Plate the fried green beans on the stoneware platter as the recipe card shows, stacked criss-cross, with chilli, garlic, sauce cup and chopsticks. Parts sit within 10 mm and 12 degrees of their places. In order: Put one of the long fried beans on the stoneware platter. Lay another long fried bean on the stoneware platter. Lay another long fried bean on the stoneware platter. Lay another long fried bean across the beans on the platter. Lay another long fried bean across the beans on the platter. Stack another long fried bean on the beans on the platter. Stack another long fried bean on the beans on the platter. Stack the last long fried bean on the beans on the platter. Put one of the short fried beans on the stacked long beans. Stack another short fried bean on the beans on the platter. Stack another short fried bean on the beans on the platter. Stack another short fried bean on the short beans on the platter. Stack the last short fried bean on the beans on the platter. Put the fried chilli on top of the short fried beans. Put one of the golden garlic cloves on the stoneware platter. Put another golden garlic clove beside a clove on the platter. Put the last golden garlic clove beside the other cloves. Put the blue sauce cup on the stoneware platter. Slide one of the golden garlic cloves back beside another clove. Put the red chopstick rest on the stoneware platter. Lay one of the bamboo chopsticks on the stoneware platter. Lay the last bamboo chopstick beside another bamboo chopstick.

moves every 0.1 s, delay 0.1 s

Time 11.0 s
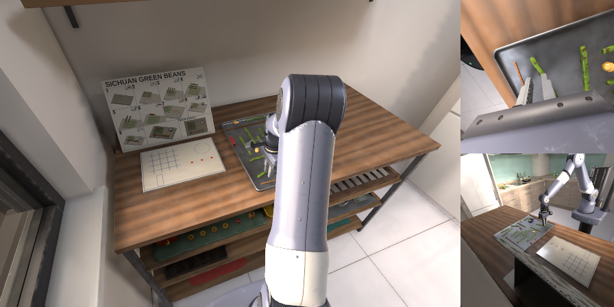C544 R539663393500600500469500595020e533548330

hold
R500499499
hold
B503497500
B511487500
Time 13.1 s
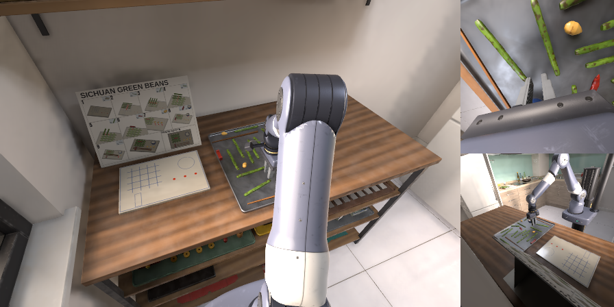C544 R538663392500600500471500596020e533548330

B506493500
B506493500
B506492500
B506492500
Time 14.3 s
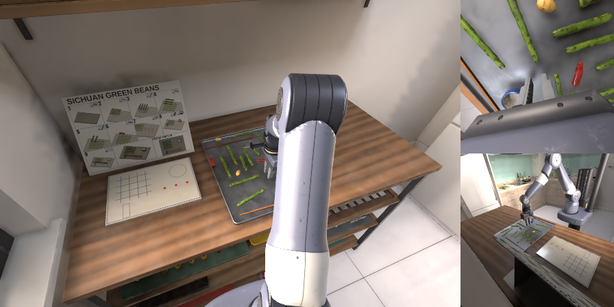C544 R538663392500600500471500596020e533548330

B507492500
B506492500
B505493500
B505494500
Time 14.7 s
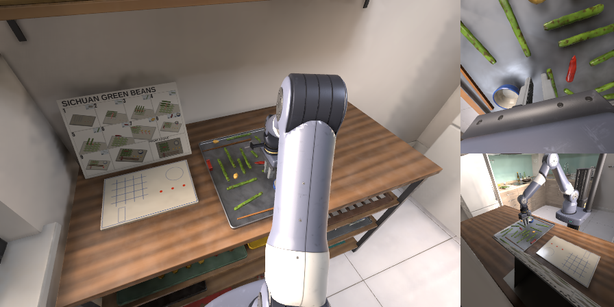C544 R538663392500600500471500596020e533548330

B505495500
B504495500
B504495500
B503496500
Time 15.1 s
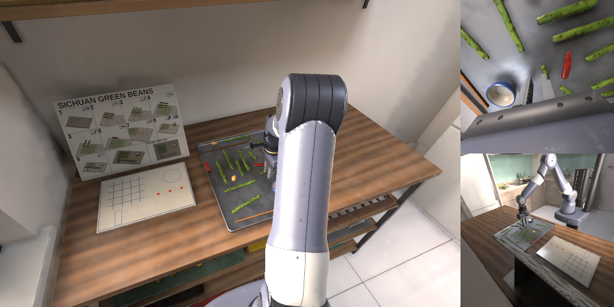C544 R538663392500600500471500596020e533548330

B503497500
B502497500
B502498500
B501499500
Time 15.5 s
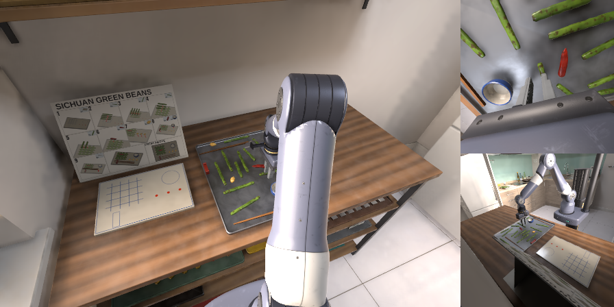C544 R539663392500600500471500596020e533548330

hold
hold
hold
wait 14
R500488499
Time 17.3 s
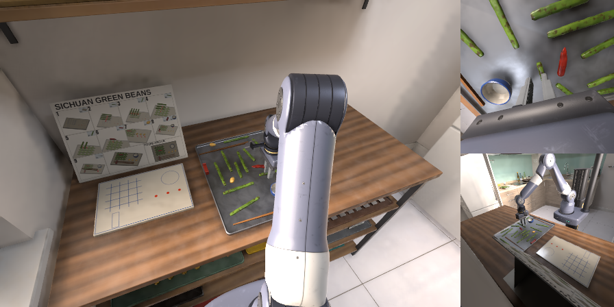C544 R538663392500600500471500596020e533548330

R501476500
R507470505
R514474510
R515490511
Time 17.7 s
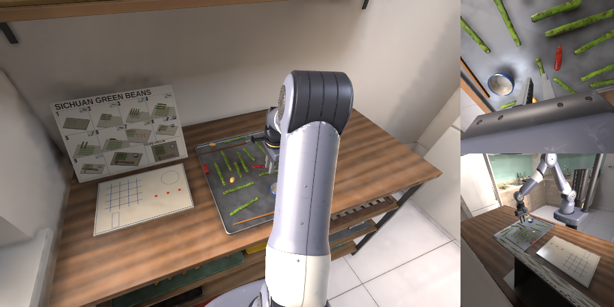C544 R540654393500600500471500596020e533545326

R512506509
R507509504
hold
hold
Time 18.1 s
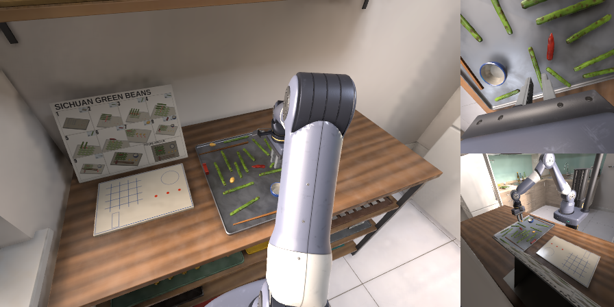C544 R545654397500600500471500596020e535547328

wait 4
R500499499
hold
hold
hold
R500510499
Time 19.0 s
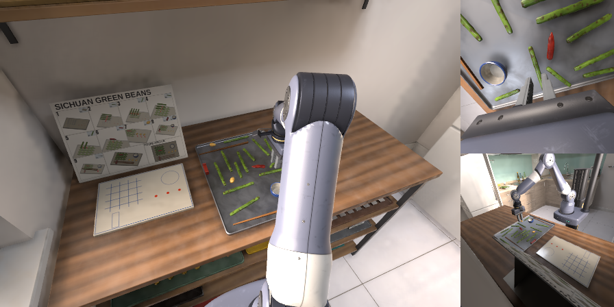C544 R545654397500600500471500596020e535547328

R500520499
R500522499
R500519500
R500516499
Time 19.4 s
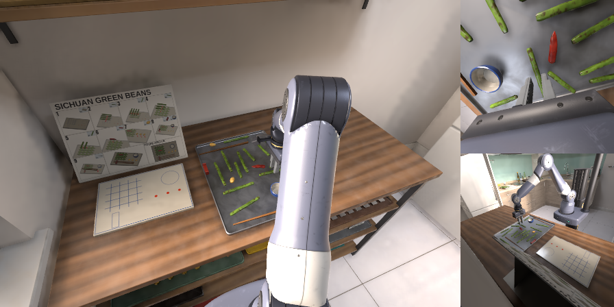C544 R545661397500600500471500596020e535550331

R500513499
R500506499
hold
hold
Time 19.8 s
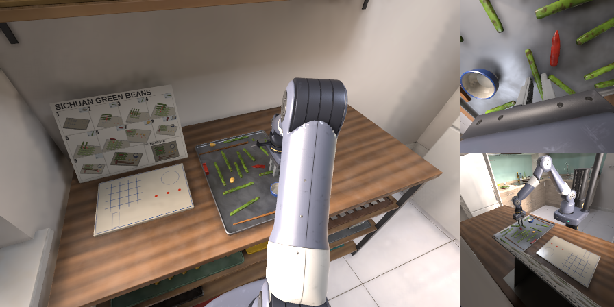C544 R545665397500600500471500596020e536552334

R501500500499501500500
R501498500499501500494
hold
R500498499500500500494
R500498499500500500495
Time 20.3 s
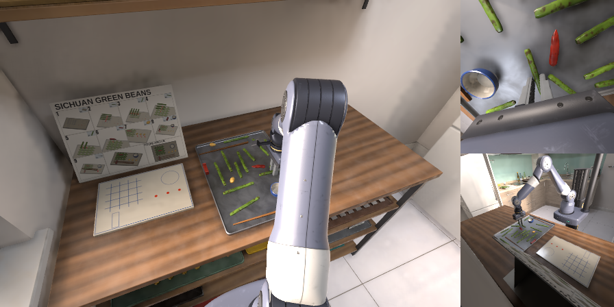C544 R545665397500600499472500596014e536552334

R500499499500500500497
hold
R500499500500500500497
R500499500500500500497
R500499499500500500497
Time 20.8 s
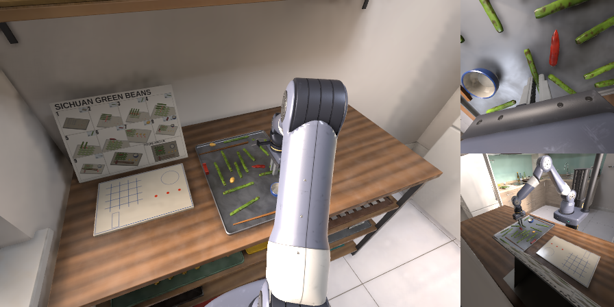C544 R545665397500600499472501596010e536552334

hold
hold
R500488500500500500497
R498476499
R487472497
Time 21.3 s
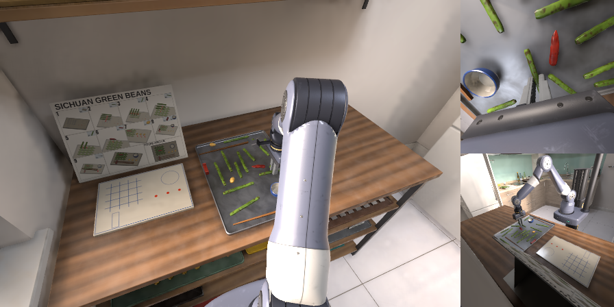C544 R545663397500600499472501596010e536551333

R473474495
R459482493
R451489491500499500500
R446495490
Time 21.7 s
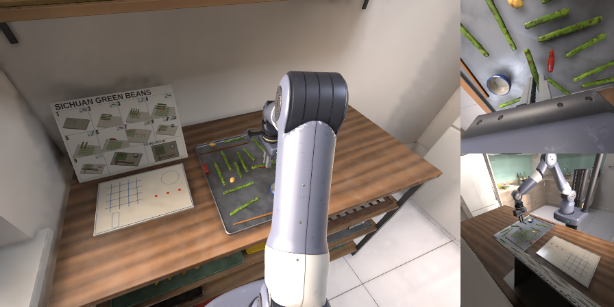C544 R534653395500600499472501596010e530546327

R447498491
R446500491500500500500
R446500490
R446500490
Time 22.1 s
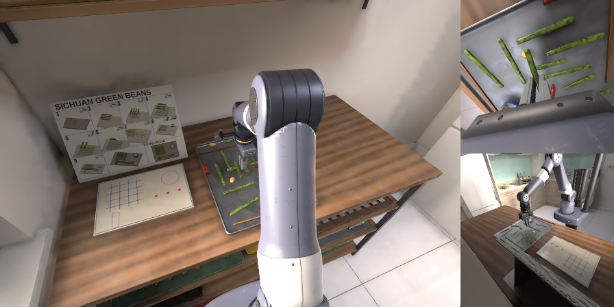C544 R510651392501600499471501596010e519544324

R447499491
R447500491501499500500
R447500491
R447500491
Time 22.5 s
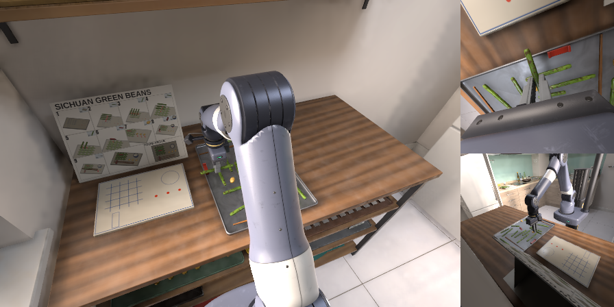C544 R486651388501600500471500596010e509545323

R447500491
R445499490
R447500490
R447500491
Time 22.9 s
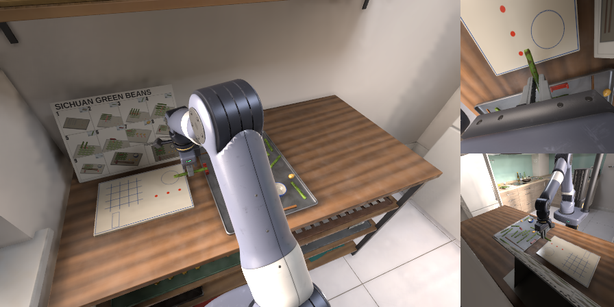C544 R462652385501600500471500596010e497549323

R447500491500499501500
R447499491
R446499491
R447500491
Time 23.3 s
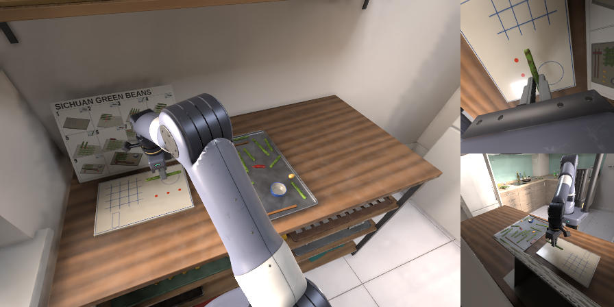C544 R438652381501600500470500595010e485555323

R447501490
R451503491
R456505492
R467508494
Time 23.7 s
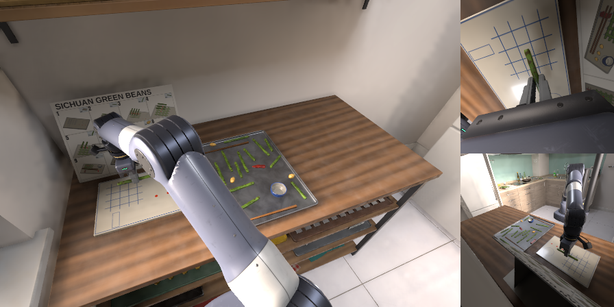C544 R415652378501600500470501595010e472567323

R478509496
R490506498501499500500
R498501499
R501499499500500501500
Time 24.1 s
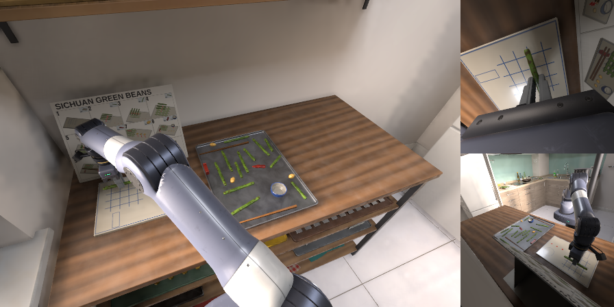C544 R404656376501600500469500595010e466576323

hold
hold
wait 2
R502498500
hold
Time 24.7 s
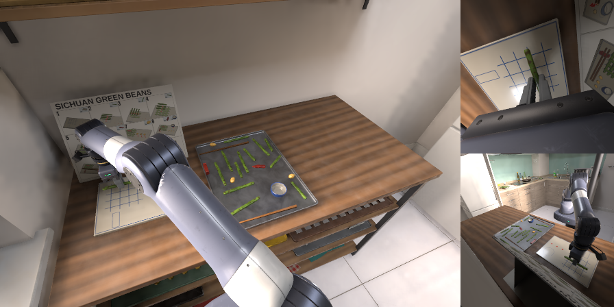C544 R404656376500600500469500595010e466575323

hold
hold
R501505498
R500511497
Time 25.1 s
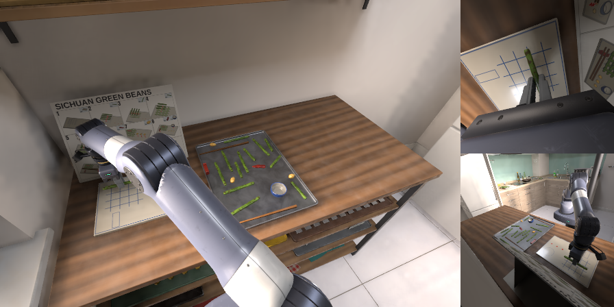C544 R404656376500600500469500595010e466575323

R500512497
R501509498
R501506499
R501504500
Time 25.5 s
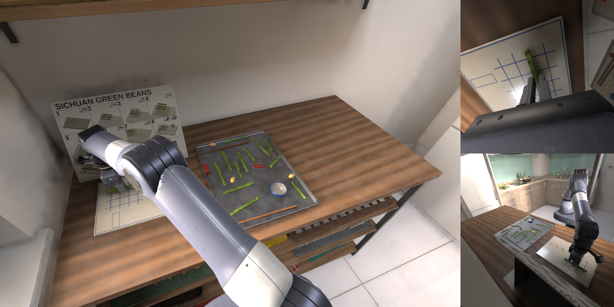C544 R404661375500600500469500595010e465577324

R501502500
hold
hold
R502499499501500500507
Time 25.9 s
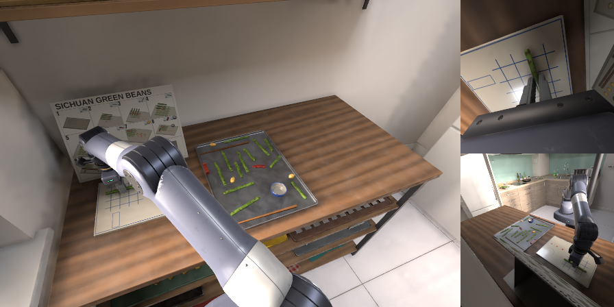C544 R404662376500600500469500595010e465577324

hold
hold
hold
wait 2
R501487499
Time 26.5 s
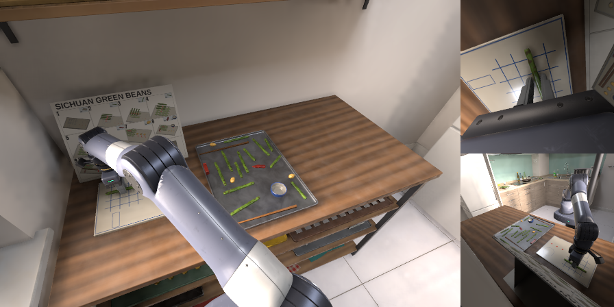C544 R404662375500600501469499595017e465577324

R503476500500500500506
R515473500
R530477501499499500500
R544483501
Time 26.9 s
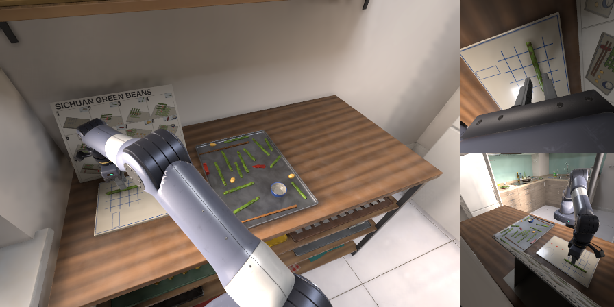C544 R408654376500600501469500595023e468572322

R552490501500499500500
R555495501500499500500
R555497501500499500500
R555499501500499500500
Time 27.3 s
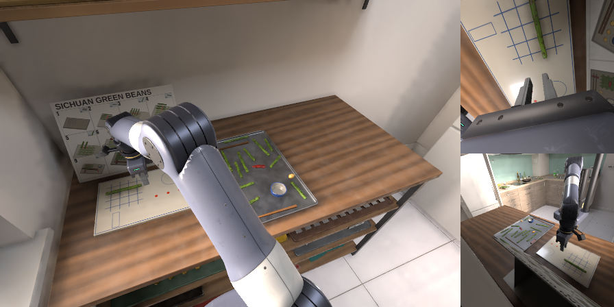C544 R430650376500600500467500595023e480557320

R556499501
R555499501499499500500
R555499502
R555499502500499500500
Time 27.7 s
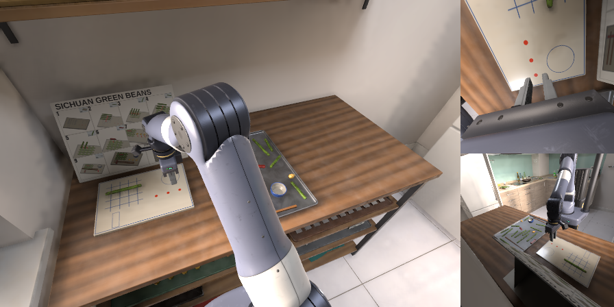C544 R454650377499600500466500594023e493547318

R554499501
R555499501500499499500
R555499501
R554499501500499500500
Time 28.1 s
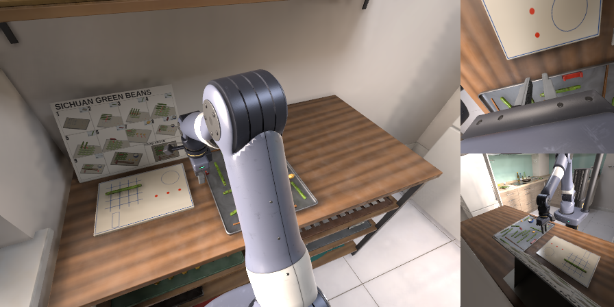C544 R477650377500600500465500594023e505542316

R555500501500499500500
R551502501
R547504501499499499500
R535507501
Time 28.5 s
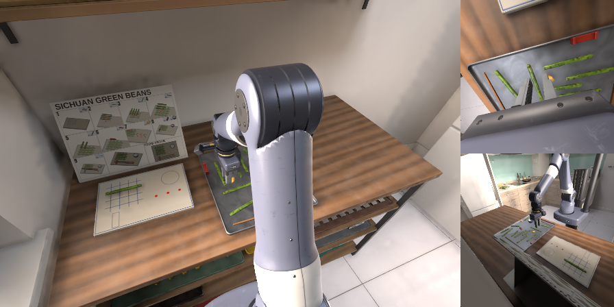C544 R500651377499600500464500593023e515538315

R525508501500499500500
R512505500
R505502499
hold
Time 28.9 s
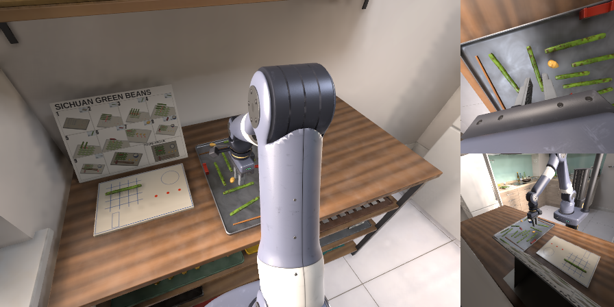C544 R509654378499600500462500593023e520539316

hold
hold
hold
R499500500
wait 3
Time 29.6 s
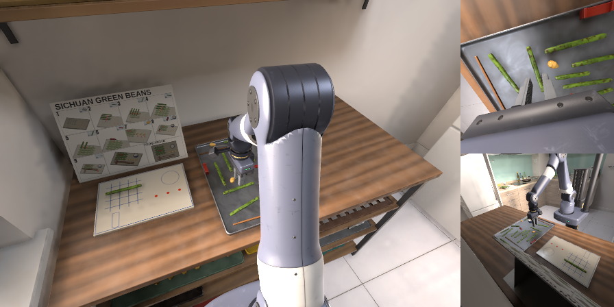C544 R509654378500600500462500593023e519539317

R500509498
R499519498501500499500
R500522498
R500519499500500500500
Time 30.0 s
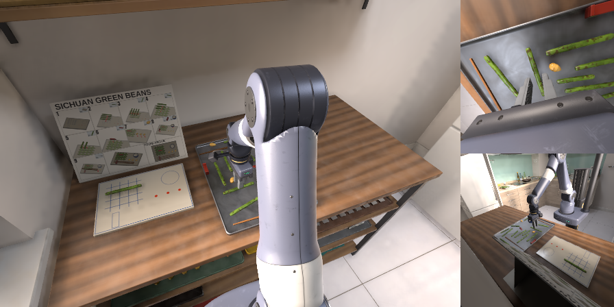C544 R509659377501600500462500593023e519540319

R501513499
R501508499
R501503499
hold
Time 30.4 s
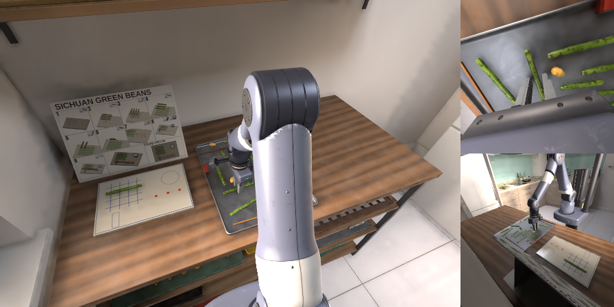C544 R509665377500600500463500593023e518543323

R500500500500500500494
hold
R500499499500500500494
R501499499500500500494
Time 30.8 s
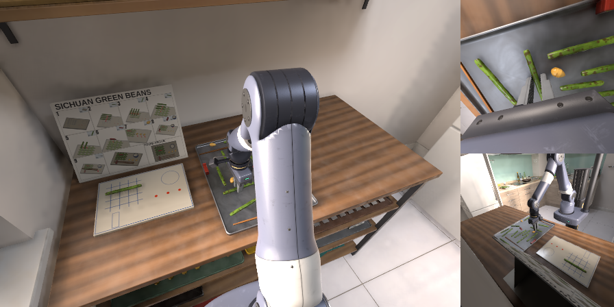C544 R509665377500600500463500593015e518543323

R501499499500500500495
R501500500500500500497
hold
R500500500500500500497
R500500499500500500497
R500500499501500500497
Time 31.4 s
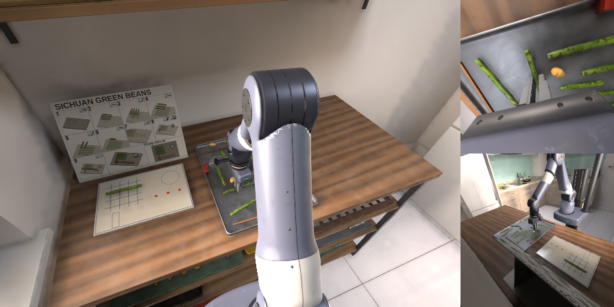C544 R509665377500600500463500593010e518543323

R501500499500500500497
R501500499500500500500
hold
hold
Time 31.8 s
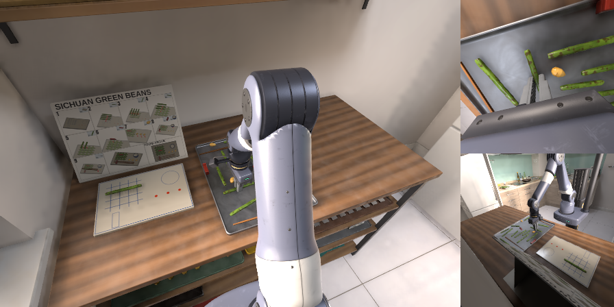C544 R509665377500600500463500593010e518543323

R500488500
R498477500
R487472498
R474475497500501500500
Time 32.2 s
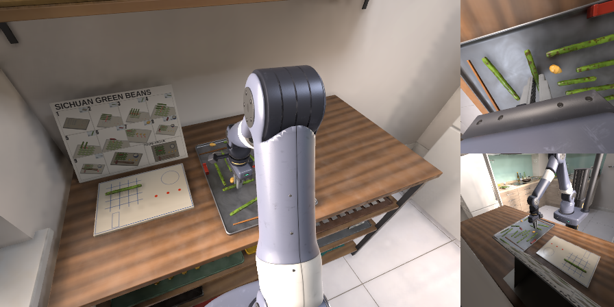C544 R508659377500600500463500593010e518541320

R460481496
R452489495
R448495494500501500500
R448498494
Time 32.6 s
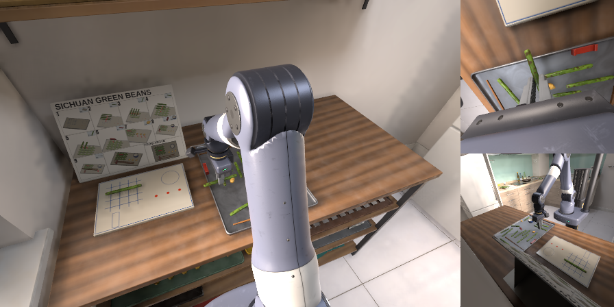C544 R489651376501600500464500593010e512539315

R447499494500501501500
R448500494500501501500
R448500494
R448500494500501500500
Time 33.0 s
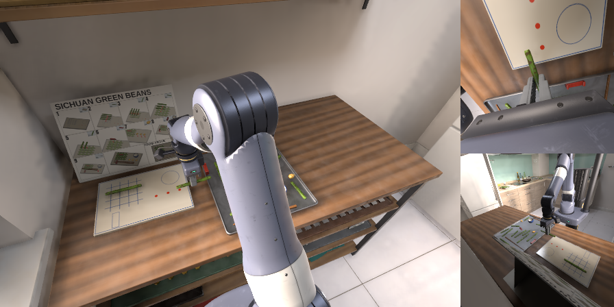C544 R466651373501600500465500594010e502542315

R447499494
R447500494500501501500
R447500494
R448500494500501501500
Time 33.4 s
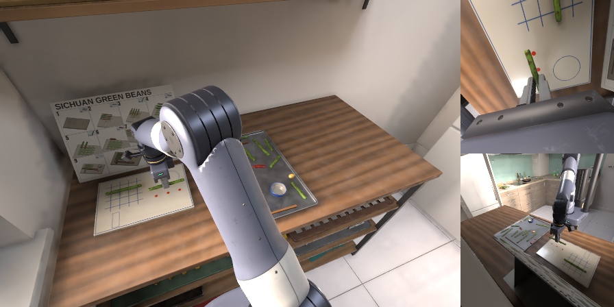C544 R443651371501600500467500594010e490548317

R447499494
R449500494500501501500
R451502495
R456504495500501500500
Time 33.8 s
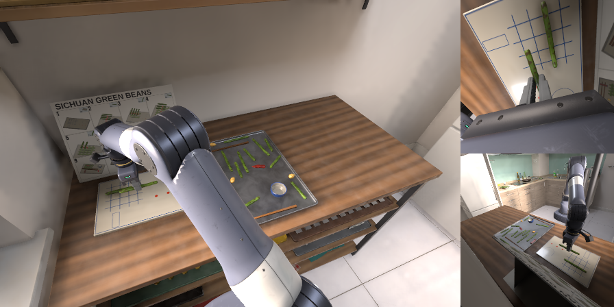C544 R419652369500600500468500595010e478557318

R468507496
R477508497
R490504498
R498501499
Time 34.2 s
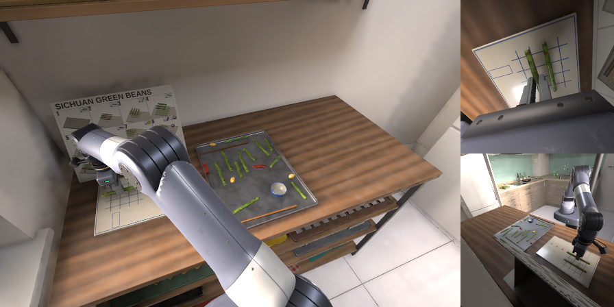C544 R406655368501600499468501595010e468568319

hold
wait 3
R502498500
hold
R502498499
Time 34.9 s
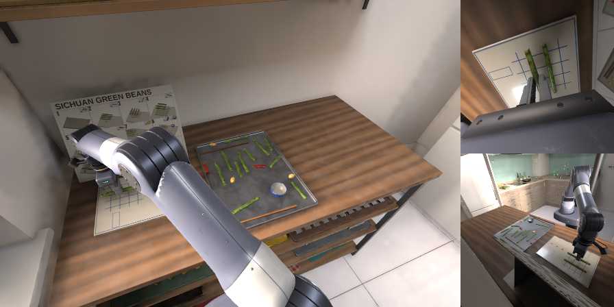C544 R406655368500600500468501595010e468568319

hold
hold
hold
R501506499501501501500
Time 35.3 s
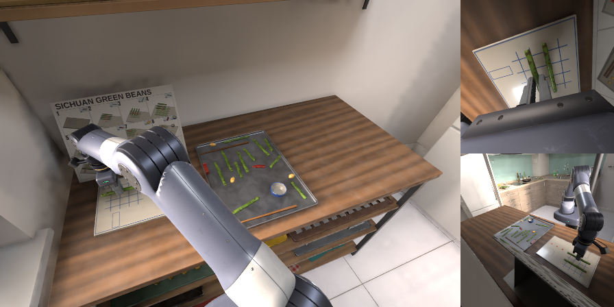C544 R406655368500600500468501595010e468568319

R501514499
R501515499
R501512499
R501508499
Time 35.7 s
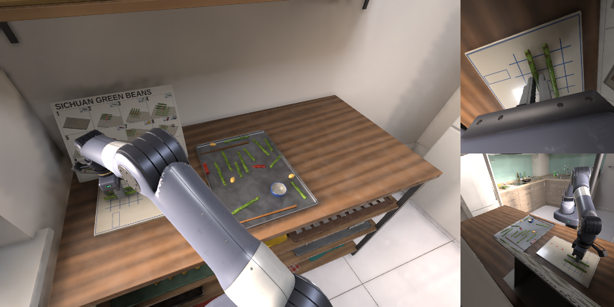C544 R406660368500600500469500595010e467569319

R501505499
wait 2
R501499500
hold
R501499500500500500507
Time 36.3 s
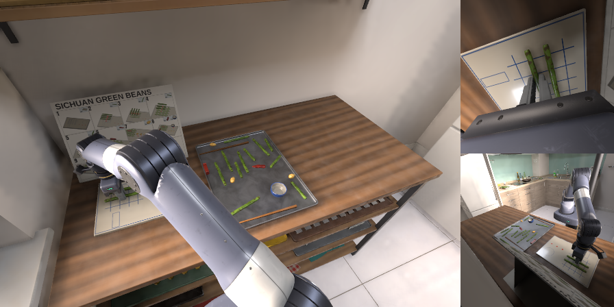C544 R406663368500600500469500595010e466570320

hold
hold
hold
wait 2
R501487499
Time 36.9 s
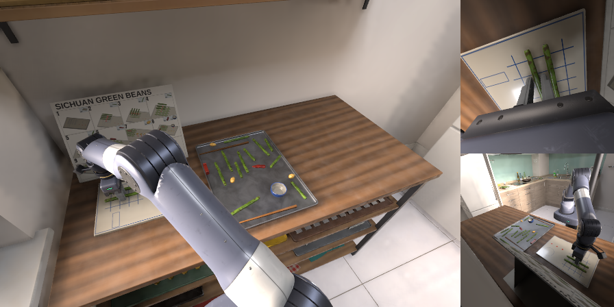C544 R406663368500600500469500595017e466570320

R504476499500500500506
R516472498500499500500
R531477497500498500500
R545483496500497500500
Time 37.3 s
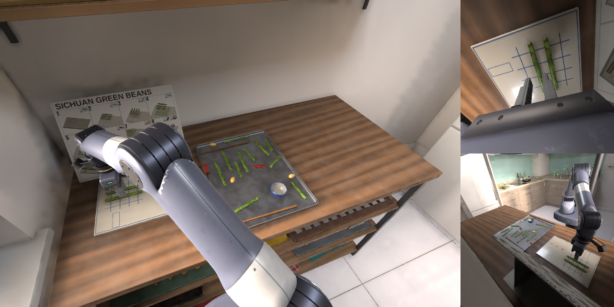C544 R410654367500600500468500595023e469565318

R553490495500496500500
R557495495500496500500
R557498495500496500500
R557499495500496500500
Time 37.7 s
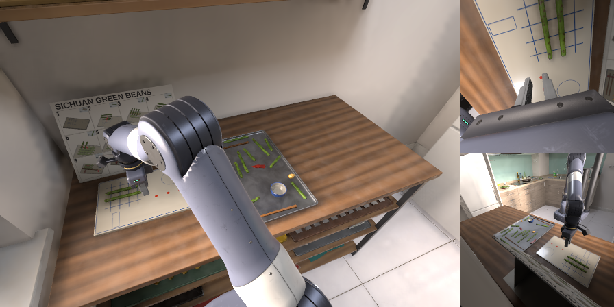C544 R432650365499600501463499593023e483551314

R557499495499496500500
R556499495499497499500
R555499495500497499500
R555499495500496500500
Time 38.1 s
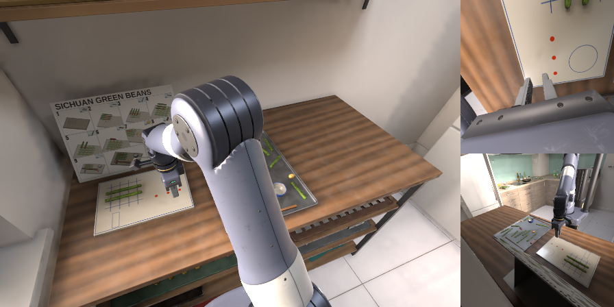C544 R457651363499600500458500591023e496541311

R556499495500496500500
R557499495500496499500
R556499495500496499500
R556499495500497499500
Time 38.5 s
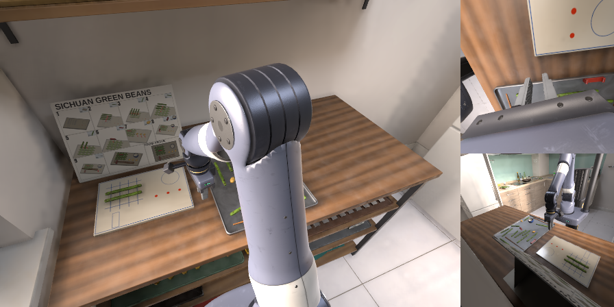C544 R481651361499600501453499588023e508535306

R556500495500497500500
R552502496500496500500
R547504496499496499500
R536507497500497499500
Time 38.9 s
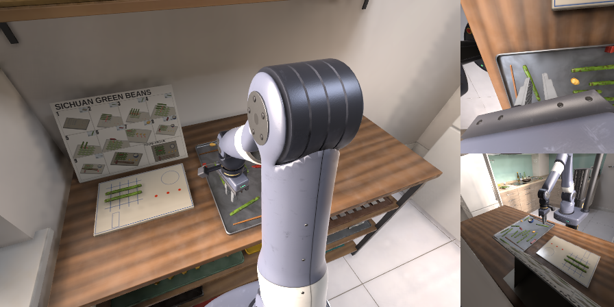C544 R504651358499600500448499585023e518532302

R525508498500498499500
R513505499
hold
hold
